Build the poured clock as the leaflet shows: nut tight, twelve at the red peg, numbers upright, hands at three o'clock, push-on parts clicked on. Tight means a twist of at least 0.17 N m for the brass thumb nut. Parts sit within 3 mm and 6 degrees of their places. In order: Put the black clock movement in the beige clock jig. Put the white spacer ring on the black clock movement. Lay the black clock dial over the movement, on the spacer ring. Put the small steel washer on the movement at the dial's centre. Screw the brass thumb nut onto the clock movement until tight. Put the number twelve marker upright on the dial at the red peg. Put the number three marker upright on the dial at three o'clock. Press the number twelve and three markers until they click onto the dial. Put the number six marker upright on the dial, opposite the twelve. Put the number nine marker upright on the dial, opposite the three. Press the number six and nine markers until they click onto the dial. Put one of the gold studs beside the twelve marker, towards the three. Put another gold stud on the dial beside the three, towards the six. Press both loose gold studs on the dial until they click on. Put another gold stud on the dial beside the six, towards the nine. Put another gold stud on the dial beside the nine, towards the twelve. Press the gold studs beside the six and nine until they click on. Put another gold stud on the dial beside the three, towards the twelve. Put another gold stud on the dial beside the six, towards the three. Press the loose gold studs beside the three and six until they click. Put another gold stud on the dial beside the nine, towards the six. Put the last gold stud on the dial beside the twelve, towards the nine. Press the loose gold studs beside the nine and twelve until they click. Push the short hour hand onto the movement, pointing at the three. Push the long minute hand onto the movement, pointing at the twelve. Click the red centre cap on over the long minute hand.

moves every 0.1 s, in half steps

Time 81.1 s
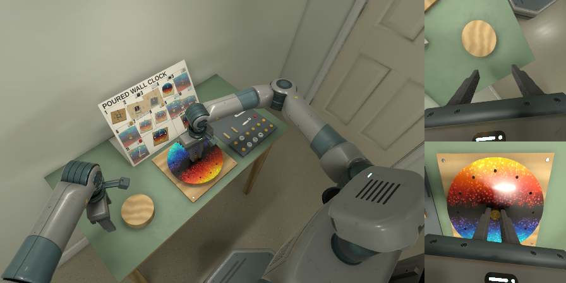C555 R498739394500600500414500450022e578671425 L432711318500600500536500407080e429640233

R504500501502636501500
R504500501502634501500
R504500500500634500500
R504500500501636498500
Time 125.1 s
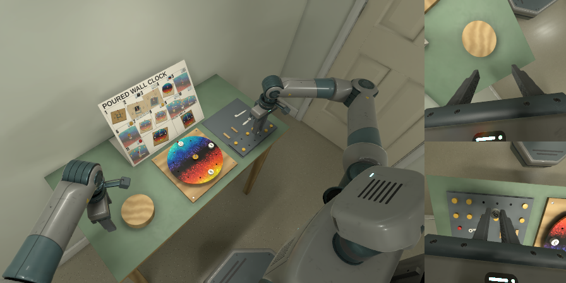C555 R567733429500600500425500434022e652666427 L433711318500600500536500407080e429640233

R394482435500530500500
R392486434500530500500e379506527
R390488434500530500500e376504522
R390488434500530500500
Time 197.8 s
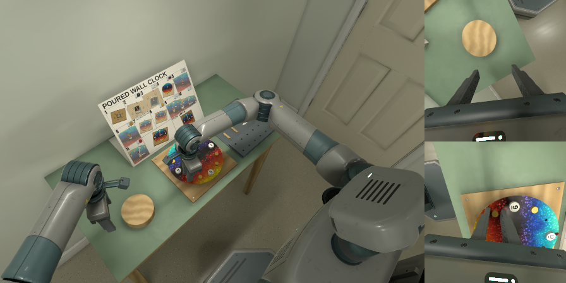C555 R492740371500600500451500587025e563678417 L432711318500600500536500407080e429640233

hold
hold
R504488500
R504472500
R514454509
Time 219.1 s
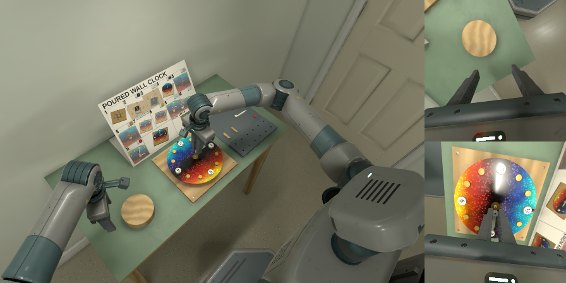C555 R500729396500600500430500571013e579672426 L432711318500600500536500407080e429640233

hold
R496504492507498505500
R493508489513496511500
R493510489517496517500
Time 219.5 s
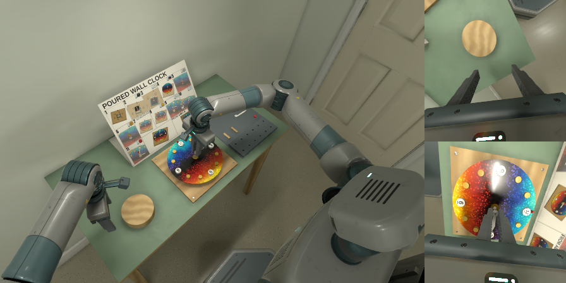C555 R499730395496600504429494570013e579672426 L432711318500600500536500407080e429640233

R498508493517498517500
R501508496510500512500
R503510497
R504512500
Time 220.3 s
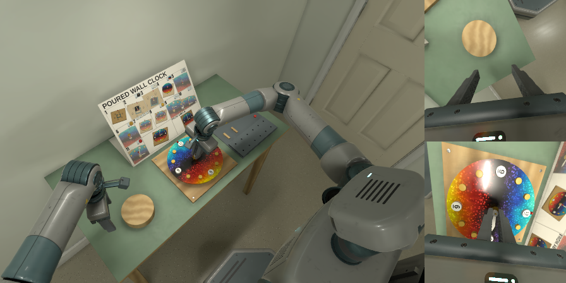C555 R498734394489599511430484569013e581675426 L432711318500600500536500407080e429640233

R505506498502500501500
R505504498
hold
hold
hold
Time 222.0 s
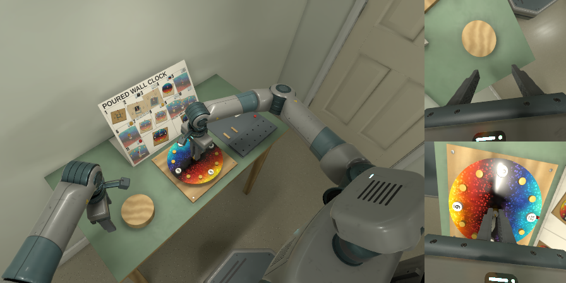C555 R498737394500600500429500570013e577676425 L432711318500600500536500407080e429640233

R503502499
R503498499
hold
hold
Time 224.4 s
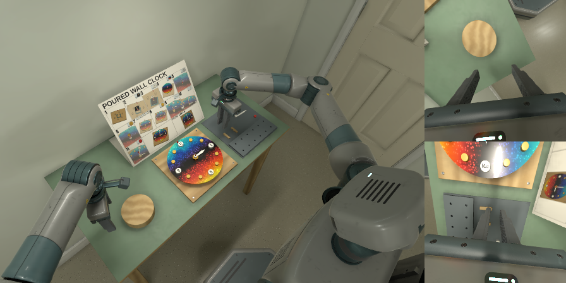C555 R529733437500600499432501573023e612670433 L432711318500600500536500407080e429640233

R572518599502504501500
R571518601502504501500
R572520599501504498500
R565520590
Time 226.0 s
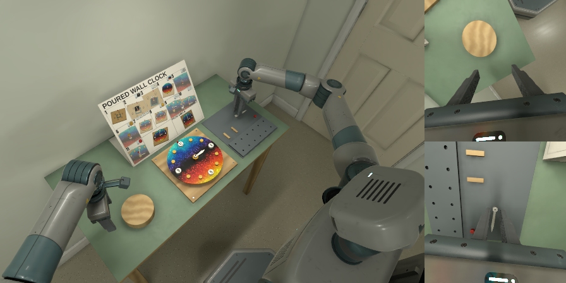C555 R548742464500600500435500576023e627673432 L432711319500600500536500407080e429640233

hold
hold
R501512498
R501526496
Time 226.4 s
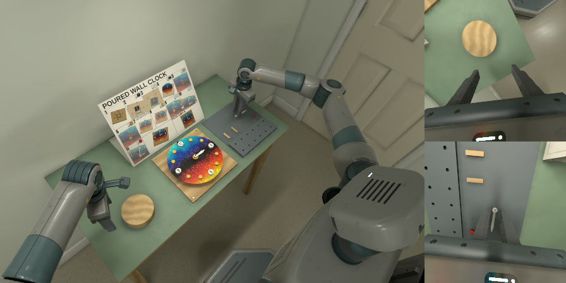C555 R547743464500600500435500576023e627673432 L432711319500600500536500407080e429640233

R501536496
R501534496
R501522498
hold
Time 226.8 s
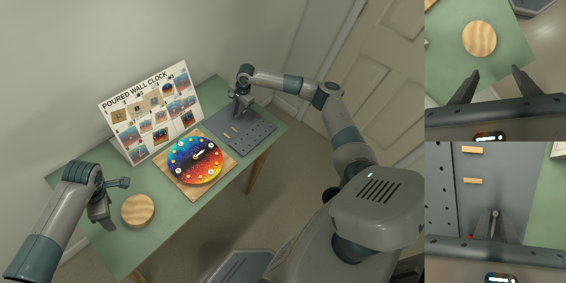C555 R548749464500600499435500576023e626675432 L432711319500600500536500407080e429640233

hold
R501498498502500501477
hold
hold
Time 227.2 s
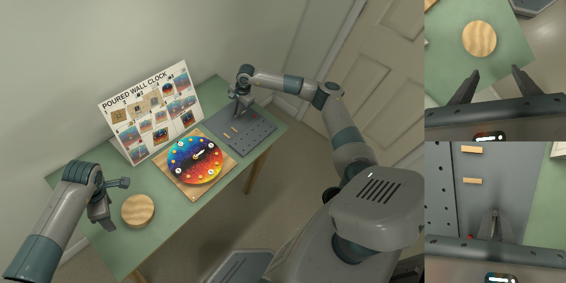C555 R547749464500600500435500576013e627675432 L432711319500600500536500407080e429640233

hold
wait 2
R501482498
R498466495500498500500
R489444483500490500500
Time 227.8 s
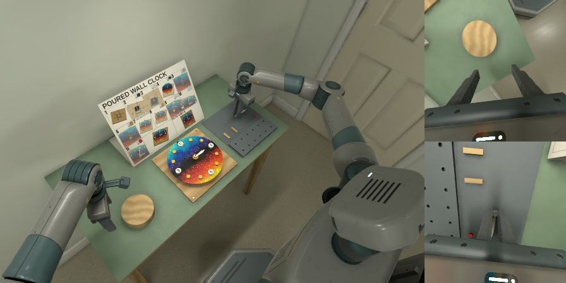C555 R547745464500600500434500575013e627675432 L432711319500600500536500407080e429640233

R477434466500478500500
R457442437500458500500
R438456413499442497500e454486504
R424470395499430497500e437488504
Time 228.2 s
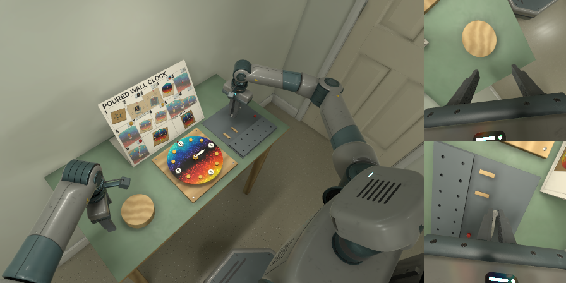C555 R539736453500600500417500555013e623671432 L433711319500600500536500407080e429640233

R420474389498426499500
R419476386498424499500
R421476385498424499500
R420476387500422500500
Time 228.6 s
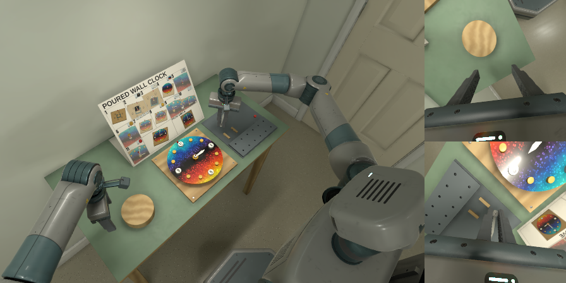C555 R524732433501600500401501511013e611670433 L432711319500600500536500407080e429640233

R419476386499422502500
R419478386499424502500
R420476387498424499500
R420476387498424499500
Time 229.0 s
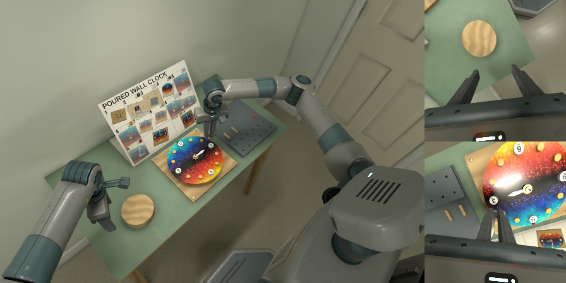C555 R510728413500600500407501464013e595669431 L432711318500600500536500407080e429640233

R423478392500426500500
R434484407499438502500
R449494425499450502500
R468508454499470502500
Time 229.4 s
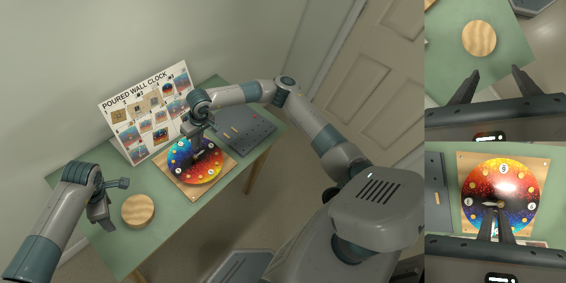C555 R498726397500600500426500433013e579668426 L432711318500600500536500407080e429640233

R486522475500484500500
R496520492
hold
R503502499
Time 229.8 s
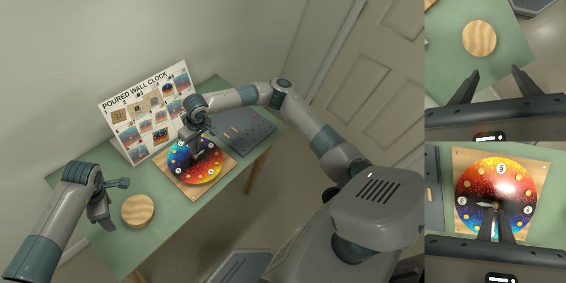C555 R497729395500600500429501430013e576669425 L432711318500600500536500407080e429640233

hold
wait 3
R504498501
hold
hold
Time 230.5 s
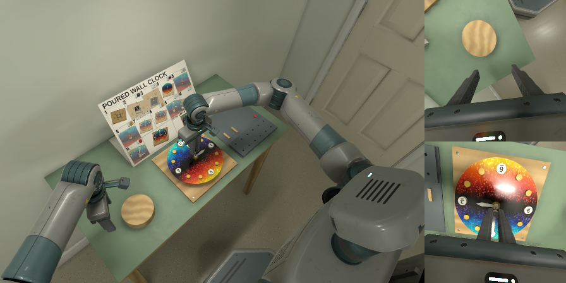C555 R497729396500600500429500430013e576669425 L432711318500600500536500407080e429640233

hold
R508504495
R512510490
R512516490
R508516495
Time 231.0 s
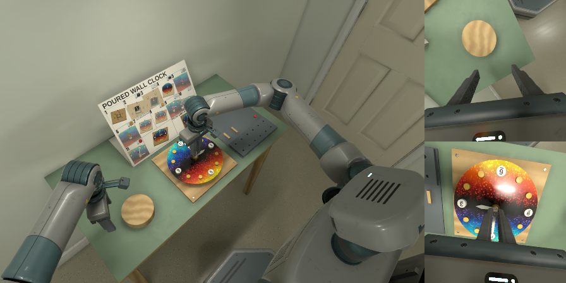C555 R498731394500600500429501430013e577671425 L432711318500600500536500407080e429640233

R503512497
hold
R503500499
hold
hold
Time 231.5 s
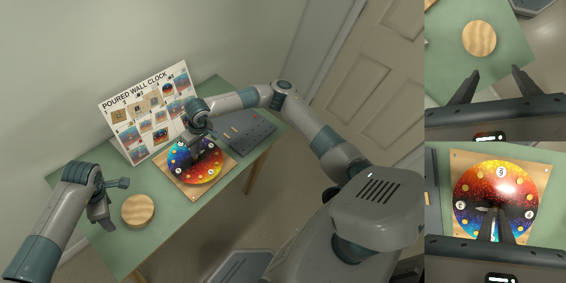C555 R498733394500600500429500430013e577672425 L432711318500600500536500407080e429640233

hold
R503506499
R503516499
R503522499
R503522499
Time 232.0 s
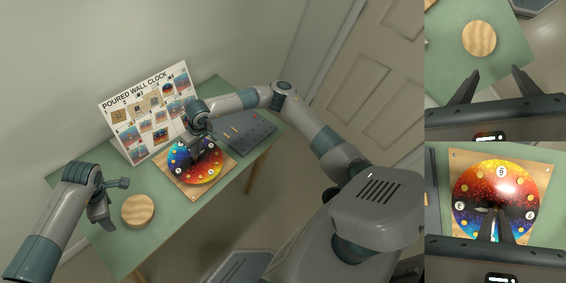C555 R498734394500600500429501430013e577672425 L432711318500600500536500407080e429640233

R503520499
R503518499
R503510499
R503502499498500499500
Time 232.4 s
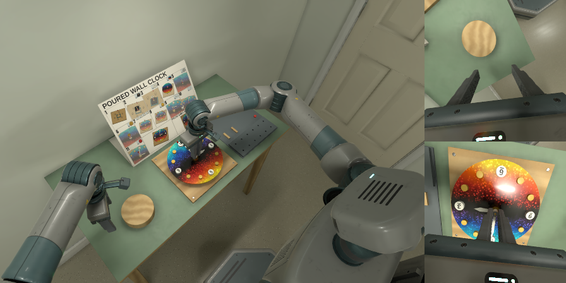C555 R498734394500600501429501430013e577673425 L432711318500600500536500407080e429640233

hold
R503500499
hold
hold
hold
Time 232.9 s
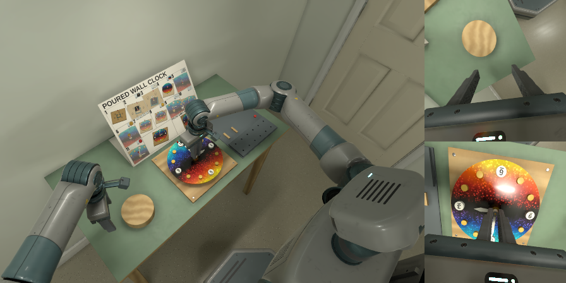C555 R498734394500600500429500430013e577673425 L432711318500600500536500407080e429640233

R503500499500500500510
hold
hold
hold
R503490499
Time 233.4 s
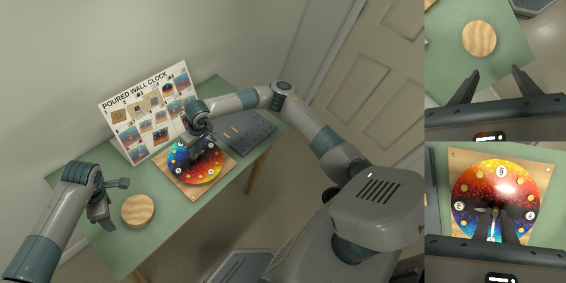C555 R498735394500600500429500430023e577673425 L432711318500600500536500407080e429640233

R503474499
R509456505
R518442515
R536448535
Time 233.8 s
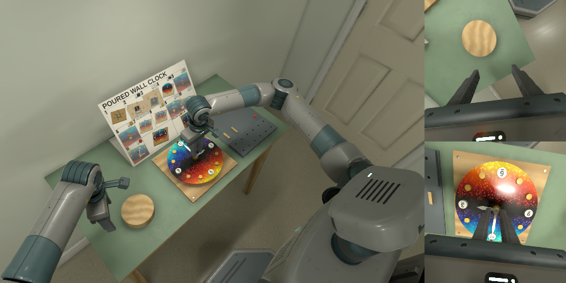C555 R499729395500600500429500430023e578669426 L432711318500600500536500407080e429640233

R560470557e564476524
R579494574500502500500
R590508585
R593514588
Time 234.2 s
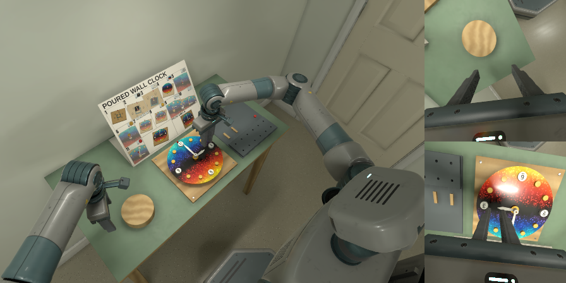C555 R511726407500600500428500430023e593667430 L432711318500600500536500407080e429640233

R593516588500502500500
R593516588
R593516588
R593516588500502500500
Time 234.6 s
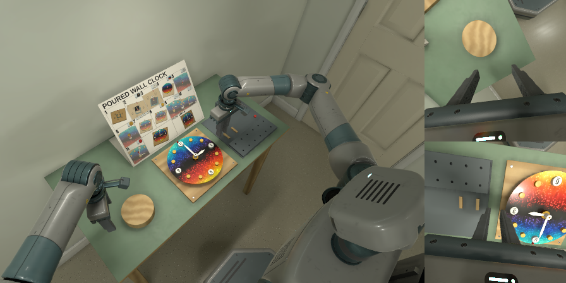C555 R525728421500600500428500431023e612668433 L432711318500600500536500407080e429640233

R593516588
R593516588500502500500
R593516588501502498500
R593516588
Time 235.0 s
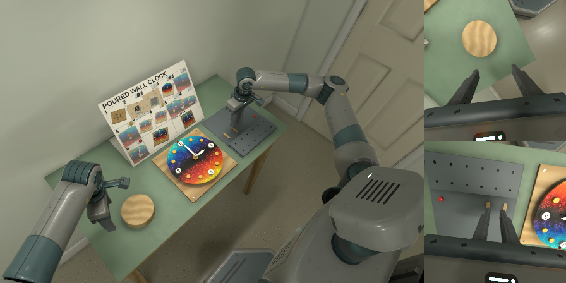C555 R544732438500600499427499432023e629668432 L432711319500600500536500407080e429640233

R593516588501502498500e568494489
R593516588502504501500e569492487
R593516588
R589516582
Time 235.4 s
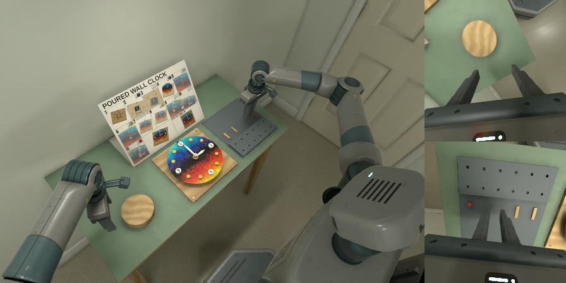C555 R560735454500600499426499433023e642667430 L432711319500600500536500407080e429640233

R579514574
R560518557
R536526535
R516524514
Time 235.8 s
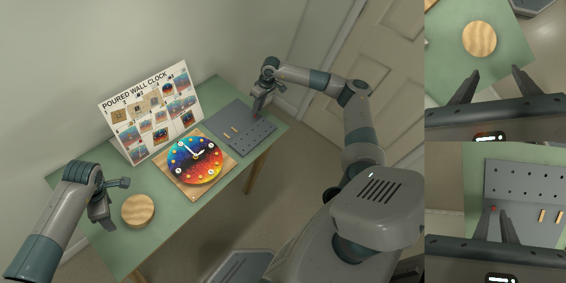C555 R572739466499600499426499433023e649668428 L433711319500600500536500407080e429640233

R506516502
hold
hold
hold
hold
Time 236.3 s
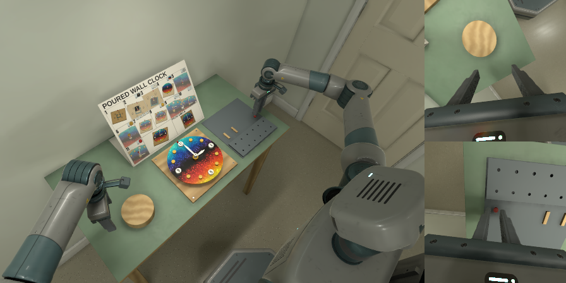C555 R573741466500600500426500433023e649668428 L433711319500600500536500407080e429640233

hold
R497496497
hold
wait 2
R499512497
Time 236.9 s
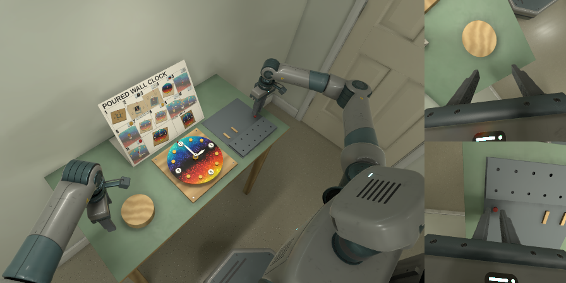C555 R572741466500600500426500433023e649668428 L433711319500600500536500407080e429640233

R499528497
R499538497
R501536496
R501522496
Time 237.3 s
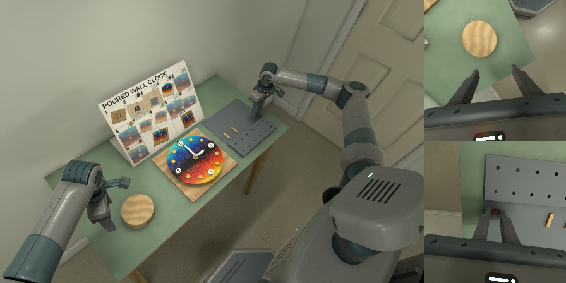C555 R572746466500600500426500433023e648670428 L433711319500600500536500407080e429640233

hold
hold
R501498498500502500477
hold
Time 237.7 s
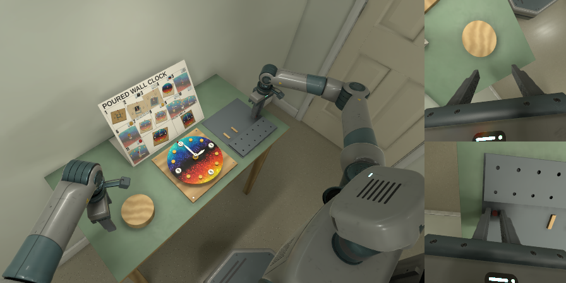C555 R572748466500600500425500433012e648671428 L433711319500600500536500407080e429640233

hold
hold
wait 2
R501482498
R500466496
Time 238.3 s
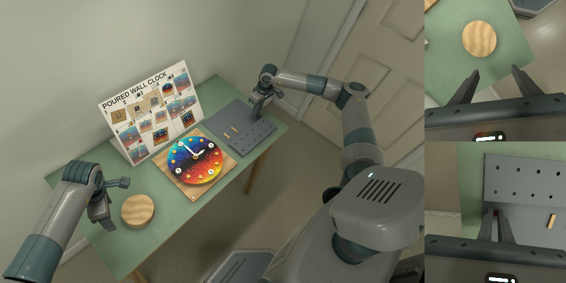C555 R572747466500600500425500434012e648671428 L433711319500600500536500407080e429640233

R487444484
R471436470
R445444447
R427462428e445492516
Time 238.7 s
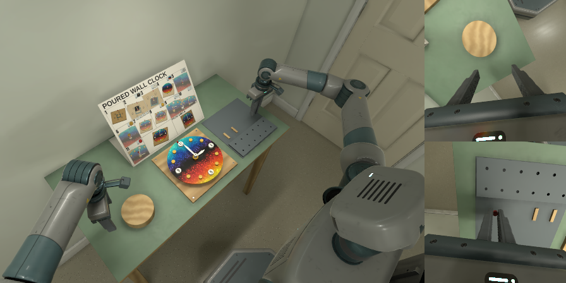C555 R566738460500600500425500434012e646668428 L433711319500600500536500407080e429640233

R414476417e436494517
R409482411
R408482410
R409482411
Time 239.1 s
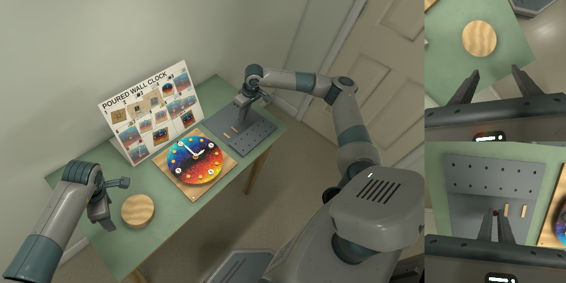C555 R549734445500600500425500434012e636668431 L432711319500600500536500407080e429640233

R409482411
R409482411
R408482410
R407482412
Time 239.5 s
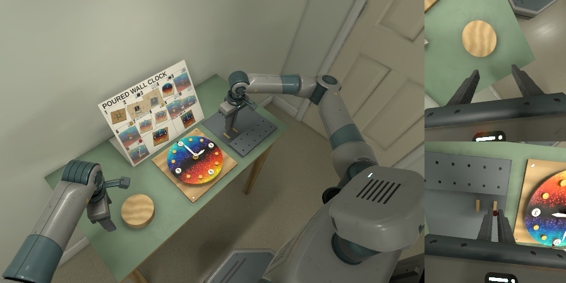C555 R533732429500600500425500434012e620669433 L432711319500600500536500407080e429640233

R409482413
R409482411
R409482411
R409482411e387490483
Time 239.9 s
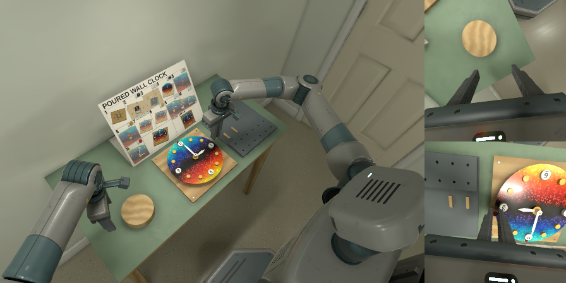C555 R517729414500600500425500434012e602669432 L432711318500600500536500407080e429640233

R409482413e389492478
R413482414e393494473
R422486422e402498470
R436492436
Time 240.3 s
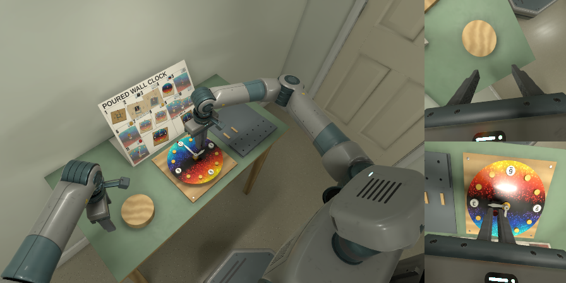C555 R501726399500600500425500434012e583667428 L432711318500600500536500407080e429640233

R458508459
R479518477
R495518492
hold
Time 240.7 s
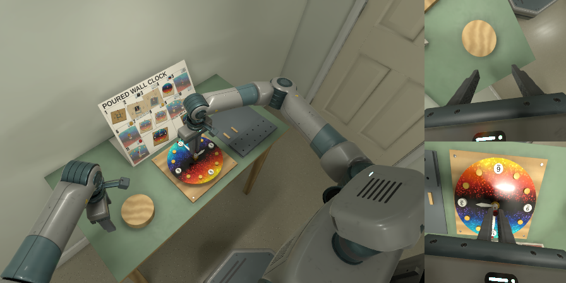C555 R497729395500600500425500434012e576669425 L432711318500600500536500407080e428639233

R503502499
hold
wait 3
R504498501
hold
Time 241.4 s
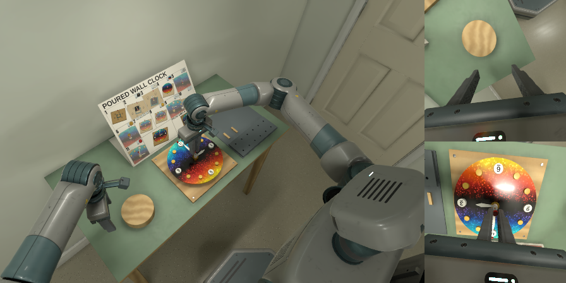C555 R497729395500600500425500434012e576669425 L432711318500600500536500407080e429639233

hold
hold
R508504495
R512508492
R512514492
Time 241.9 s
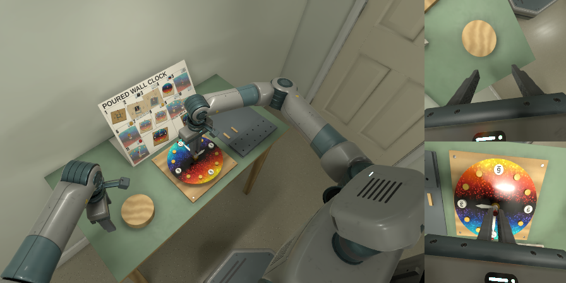C555 R497730395500600500425500434012e577669425 L432711318500600500536500407080e428639233

R508514495
R505510498
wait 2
R503504499
R503508499
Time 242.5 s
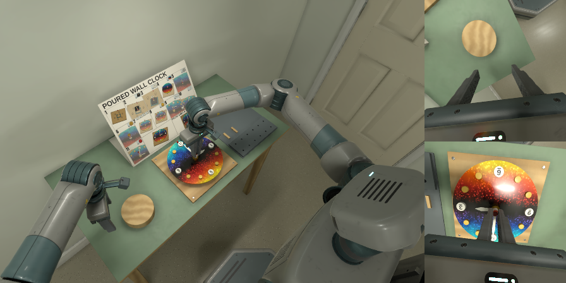C555 R498732394500600500425500434012e578671425 L432711318500600500536500407080e428639233

R503514499
R503518499
hold
hold
